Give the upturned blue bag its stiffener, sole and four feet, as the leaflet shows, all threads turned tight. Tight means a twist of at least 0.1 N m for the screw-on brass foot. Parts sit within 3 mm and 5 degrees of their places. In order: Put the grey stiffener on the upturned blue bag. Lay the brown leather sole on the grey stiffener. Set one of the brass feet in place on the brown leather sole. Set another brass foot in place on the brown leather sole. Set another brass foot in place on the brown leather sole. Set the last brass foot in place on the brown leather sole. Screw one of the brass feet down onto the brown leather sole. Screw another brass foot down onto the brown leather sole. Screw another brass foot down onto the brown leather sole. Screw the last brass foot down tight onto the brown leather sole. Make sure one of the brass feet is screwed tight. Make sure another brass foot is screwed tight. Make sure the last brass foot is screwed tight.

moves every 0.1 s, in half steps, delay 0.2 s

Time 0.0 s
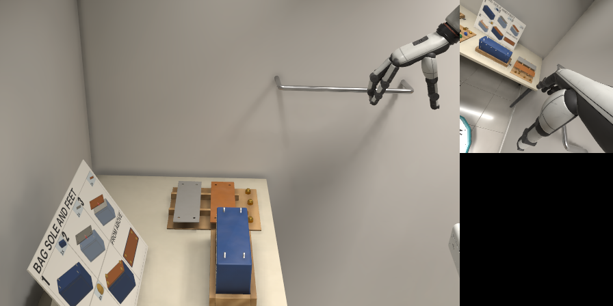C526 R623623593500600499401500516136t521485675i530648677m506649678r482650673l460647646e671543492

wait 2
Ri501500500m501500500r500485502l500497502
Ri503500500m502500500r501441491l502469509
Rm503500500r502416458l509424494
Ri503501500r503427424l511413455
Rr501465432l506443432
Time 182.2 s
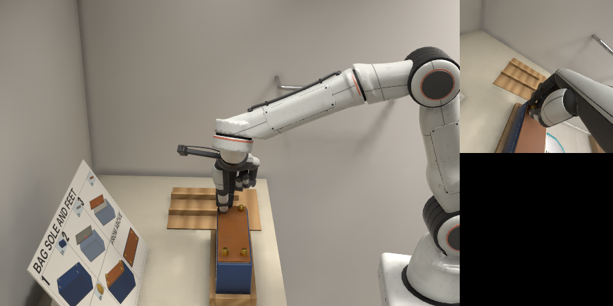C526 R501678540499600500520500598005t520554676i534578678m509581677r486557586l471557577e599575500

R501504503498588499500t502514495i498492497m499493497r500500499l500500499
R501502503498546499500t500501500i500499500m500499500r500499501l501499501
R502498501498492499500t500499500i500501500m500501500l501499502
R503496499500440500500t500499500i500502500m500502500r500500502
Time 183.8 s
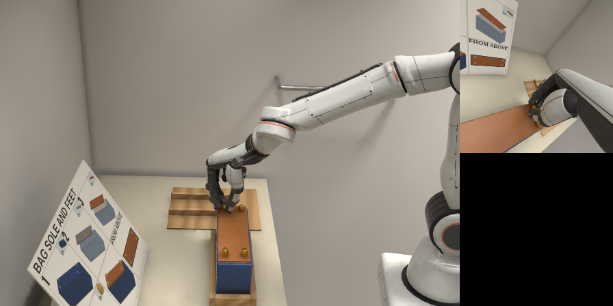C526 R502678540501600500427500568009t522550677i534580679m509582678r486557594l470556585e620570501

R499502502499572502500t503526490r500500496l501501496
R499502502500584500500r500500496l501501496
R498504503500594500500r500501496
R498504503500600500500r500501496l501501497
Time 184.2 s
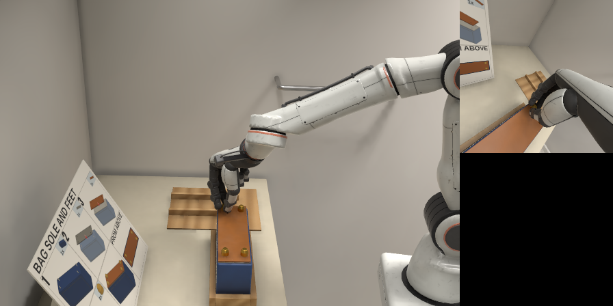C526 R502678540499600500458500591004t520554676i534578678m508581677r486557589l470556580e616570501

R498504503499602497500r500501496l500501497
R501504503499606497500
R501504503498606499500r500501496l500501497
R501506503498602499500t503519494i498491497m500491496r500501498
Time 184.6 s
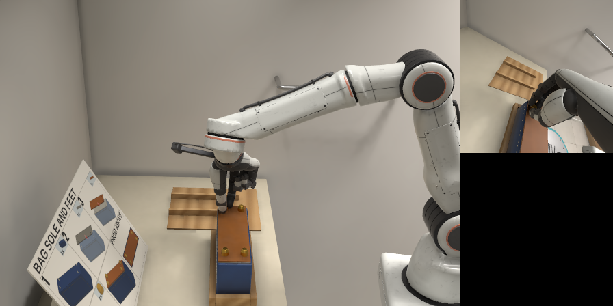C526 R501678540499600500530500595004t520554676i534577678m508581677r486558584l470558576e596576501

R501504503498566499500t501506498i499497499m500497499r500500501l501500500
R502502501498518499500t500499500i500501500m500501500l500499502
R504500500498460499500t500498500i500502500m500501500
R504498500501416498500t500498500i500502500m500502500l500500501
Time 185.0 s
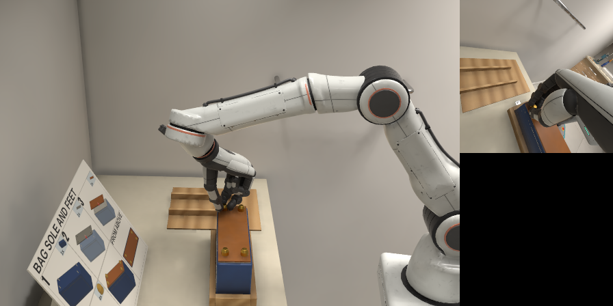C526 R501678541500600501577500564005t520553676i534578678m508582678r486558582l470558574e578586504

R504496497502398501500t500498500i500502500m500503500
R504496497502396501500t499498500i500503500m500504500
R504496500502400501500t499498500
R504496500502402501500m500500499
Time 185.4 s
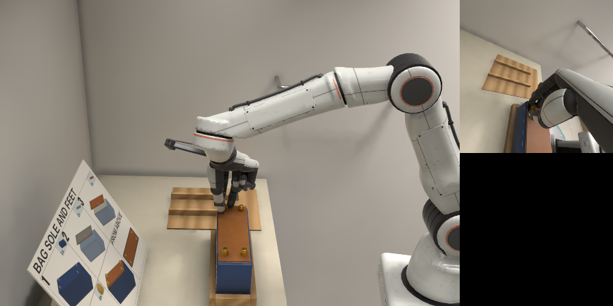C526 R501678541501600500526500596011t521550676i534581678m508584678r486558583l469558576e591578501

R504496500501406503500t501502500i499496500m501497500r500499510l501498509
R503496502501416503500t501504500i499495500m501496500
R505496503499424502500i499495500
R503498502499442502500t500499500i500500499m500496500
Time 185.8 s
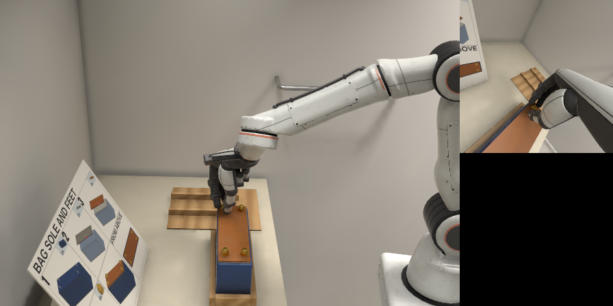C526 R502678540501600500455500589012t521550676i534581678m509585677r486557589l470556580e612571501

R503502504501470503500t501505498i499495498m499497499
R503504504499504502500t501516495i498490496m499494497r499501496l500500497
R502504501498540503500t502526491i497485495m499490495r500500496l501500496
R500502500499564502500t502525491r500500496
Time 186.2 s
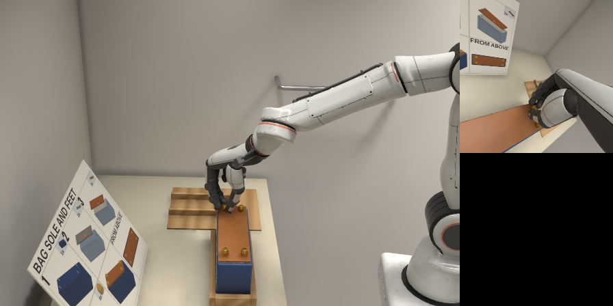C526 R502678540501600501427500569008t522551676i534580678m509582677r486557593l470556584e620570501

R499502502500580500500i497486495r500500496l501501496
R498502503500592500500t504523491m500490495r500500496
R498504503500600500500r500501496l500501497
R498504503498602499500t504522492m500491496r500501496l500501497
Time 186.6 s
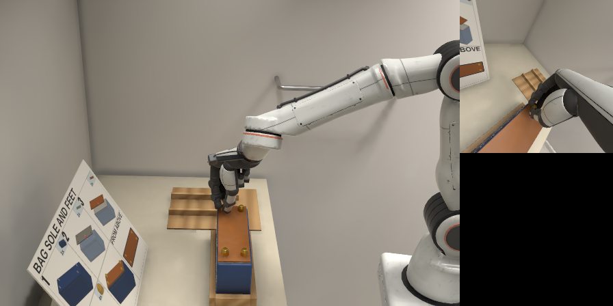C526 R502678540499600500468500595004t520554675i534578678m508581677r486557588l470556579e613571501

R498504503498604499500
R498504503499606497500m499490496r499501496l500501497
R500506504499606497500
R501506503498582499500r499501497l500501497
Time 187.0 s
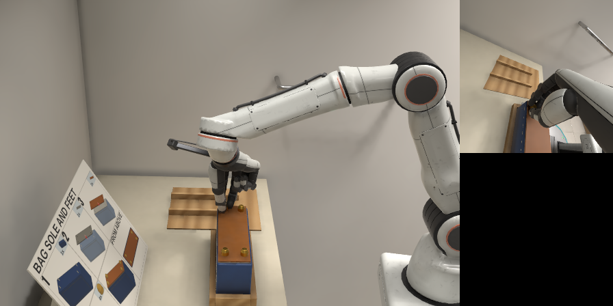C526 R501678540499600500541500591003t520554675i534576678m509581677r486558583l470558576e593578501

R502506501498540499500
Ri497489496r500502499
Rt505521493i497490496m500491496
Rt504515495i497492497m500493497
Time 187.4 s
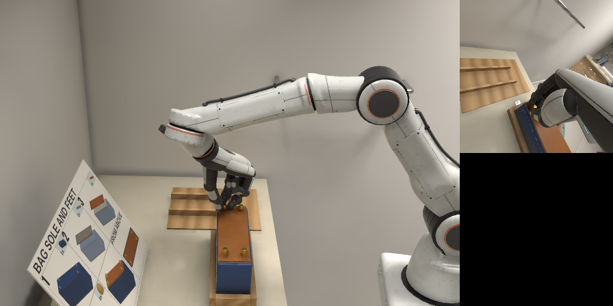C526 R501678541500600500578500563003t520554675i534576677m508581677r486559580l469559573e578587504

R503504499t502507498i499496499m500497499
R503502499t499500500i500499500m499500500r500499500
R504500500500474500500t500499500i500501500m500501500
R504498500500430500500t500499500m500502500
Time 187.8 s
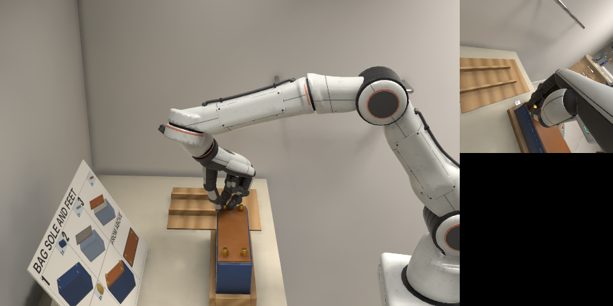C526 R501678541500600500578500563004t520554676i534577678m508581677r486560580l469559573e577587504

R505496498500404500500t500499499i500502499m501503500
R504496497502396501500t499498499i500503499m500504500
R503496499502398501500t499498499i500503499
R504496500502400501500t499498500m500499500
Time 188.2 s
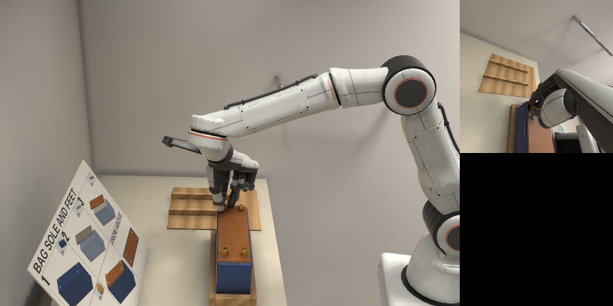C526 R501678541501600499534500594009t520551676i535579678m508584677r486559580l469559573e588580502

R504496500501404503500t501497502i499502501m501501501r500498507l501498507
R504496500501412503500t502501502i499498501m501497501r500498514l501497512
R503496502501422503500t502503501m501496501
R505498503499432502500t501505500i500495500m500495500
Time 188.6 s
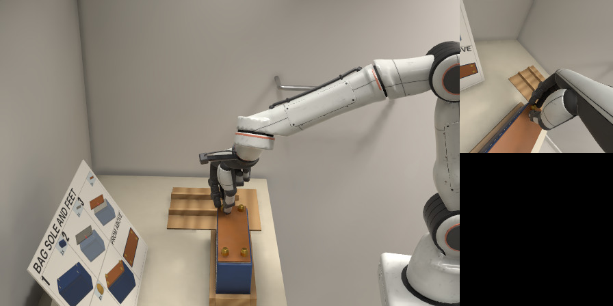C526 R501678540502600500469501595014t520548676i534582677m508585677r486559582l469558574e610572501

R504500505498456503500t500506500i500501500m500499500
R503504504500488504500t500503499i499497499m500497499
R502504501499526502500t501513495i498493497m500493496r500500497l500500498
R500504500499558502500t502522491i497487495m499488494r500500496l501500496
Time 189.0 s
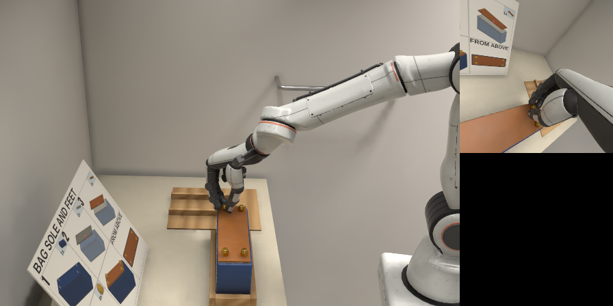C526 R502678540501600500427500568009t522551677i534581678m509582679r486557594l470556585e620570501

R497502501500576500500t502526490i497485494m499486493r500500496
R497502501500588500500i497486495m499487494r500500496l501501496
R498502503500596500500r500500496l501501496
R498502503500600500500r500500496
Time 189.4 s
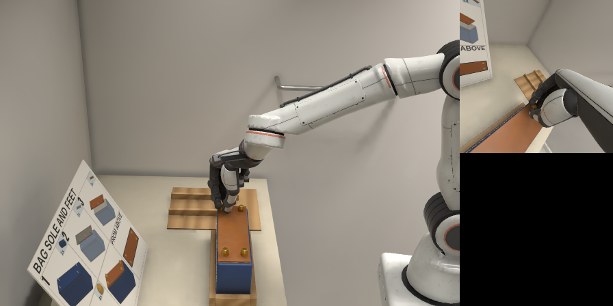C526 R502679540500600500454500589005t522554676i534579678m509581677r486557590l470556581e615571501

R498504503499604497500m499488495r500501496l500501497
R499504502499604497500t504525491i498489496r500501496l500501497
R501506503498606499500
R501506503498598499500t502516495i498493498m500492497
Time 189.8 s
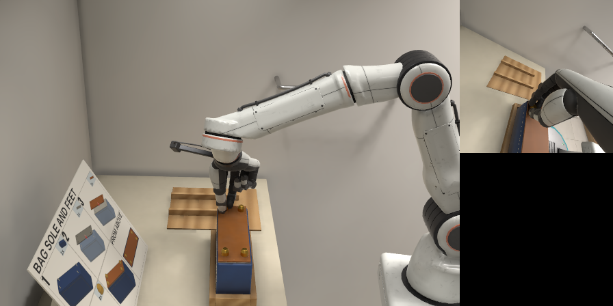C526 R501678540499600500525500597004t521553676i533577677m509580677r486557586l470557577e595577501

R501504503499558497500t500503499i499499499m500498499r500500501l500500501
R502500501499506497500t499499500i499501500m500501500r500500502
R503500499500450500500t500498500i500502500
R503498499500410500500t500498500i500502500m500502500
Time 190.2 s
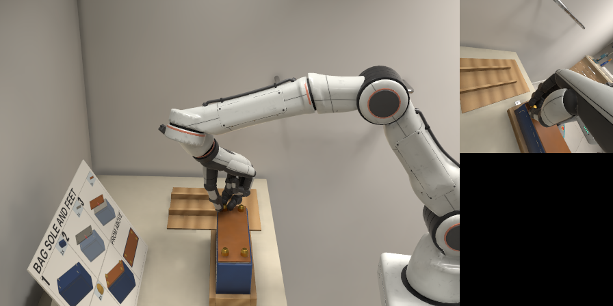C526 R501678541500600500577500564004t521554676i533578678m508581678r487558583l470558575e578586504

R505496498500398500500t500498500i500503500m500503500
R504496500502398501500t500497500i500503500m500504500
R503496499502398501500m500502500
R504496500502402501500
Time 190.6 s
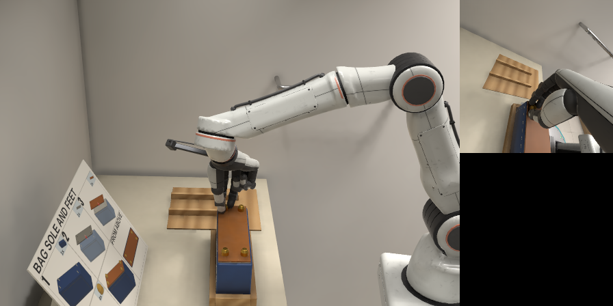C526 R501678541501600499523500597011t521550676i533581678m508584678r487558585l470558576e592578501

R504496500501408503500t501504500i500497500m501495500r499500509l500498508
R505496503501418503500i500496500
R503496502499426502500m500495500
R503498504499446502500i500499499m500498499r500500502
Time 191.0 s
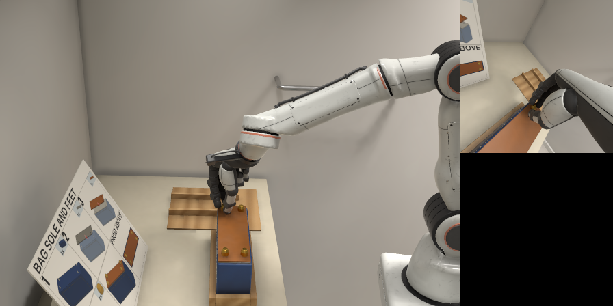C526 R502678540502600500452501588011t521550676i534582678m509583678r486557589l470556580e612571501

R503502504500476504500t501512496i499494498m499494497r500500497l501500498
R502504501498512503500t501522492i498489496m499490495r500500496l501501496
R499504502499546502500t502525490i497487495m499489494r500500496
R499502502500568500500t502524491i497487495m500488495r500500496l501501496
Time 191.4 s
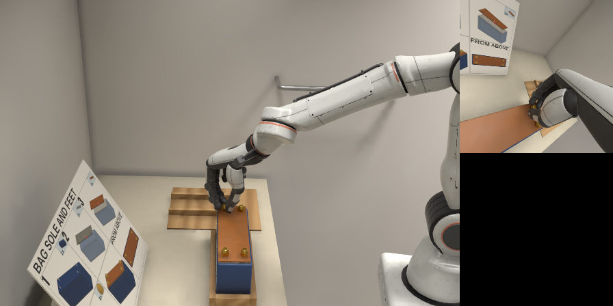C526 R502679540500600500428500569007t522552676i534581678m509581678r486557592l470556583e620570501

R499502502500580500500r500500496l501501497
R498504503500592500500r500501496l501501497
R496504503500600500500r500501496l500501497
R496504503500604500500
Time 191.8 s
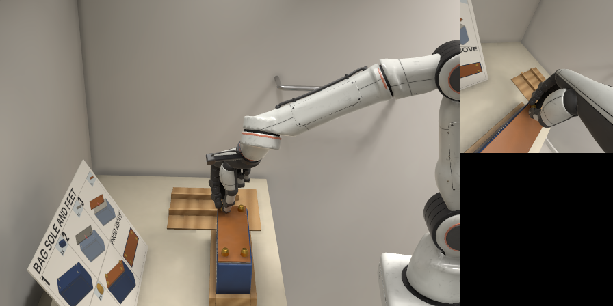C526 R502678540500600500471500596004t522554675i534579677m509580677r486557587l470557578e613571501

R498504503498606499500r500501496l500501497
R498504503498608499500
R498506503498606499500t502520493i498491497m499491496l500501498
R499504502499572497500t501508497i499497499m500496498r500500501l500499500
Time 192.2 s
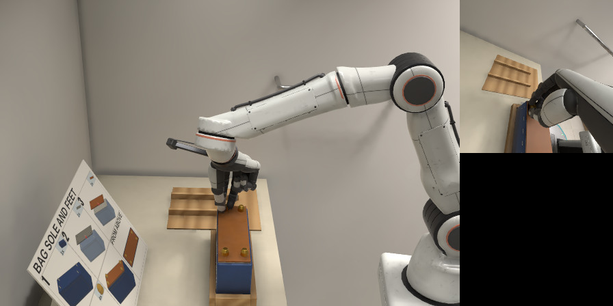C526 R501678540499600500545500589004t522554676i534578677m509580678r486558583l470559575e592578501

R501502503t500499500i500501500m501500500r500499502l500499502
R502498501500472500500t500498500i500501500m500501500
R502496501500422500500t500499500i500502500m500502500r500500501
R503496499500400500500t500499500i500502500m500503500
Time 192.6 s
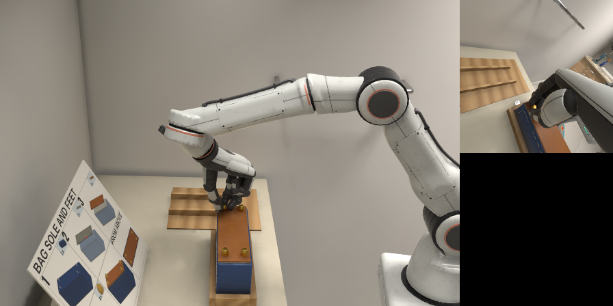C526 R501678541501600500575499566007t521552676i534579677m509581678r486558583l469558575e578587504

R502496501500396500500t500498500i500503500m500503500
R503496499502398501500m500503500
R504496500501400503500t500498500m500501500
R506494501501404503500t500500501i500499501m500498501r500499510l501497509
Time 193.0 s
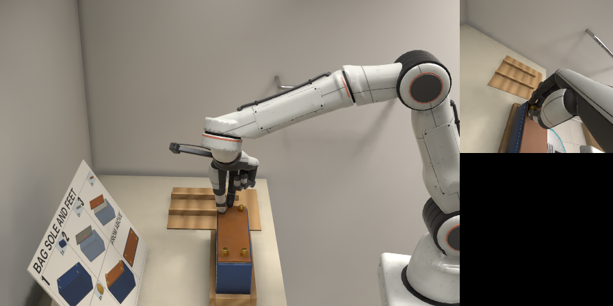C526 R501678541501600499522500598011t521550676i534582677m509583678r486558584l469558576e595577501

R503494502501412503500t500503501i500497501m500496501
R503496502501422503500i500496500m500495500
R503498504500436504500t500505500i500494499m500494499
R503502504498464503500t500501499i499498499m500498499
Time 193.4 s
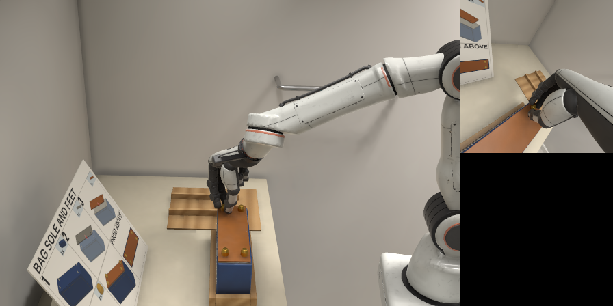C526 R502678540502600500445501583010t522550677i534582679m509582679r486557593l470555584e615571501

R501504503499496502500t500511496i498494498m500494497r500500498l500501498
R499504502499534502500t501521492i497489496m499490495r500500496l501500496
R499502502499560502500t502527490i497486495m499487494l501501496
R499502502500576500500r500500496l501501496
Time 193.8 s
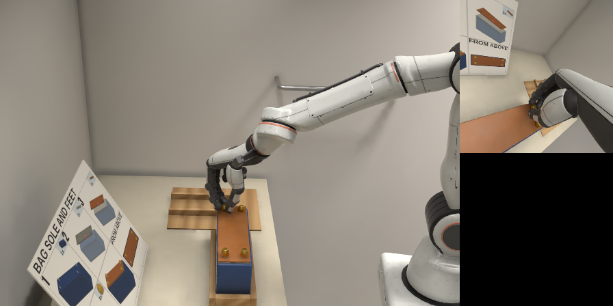C526 R502679540501600500430500571007t522552676i534580678m509580678r486557593l470556584e620570501

R497502501500588500500r499500496l501501496
R496504503500598500500r499500496
R496504503500604500500r500501496l500501497
R498504503498606499500t502521492i498490496m500490495r500501496l500501497
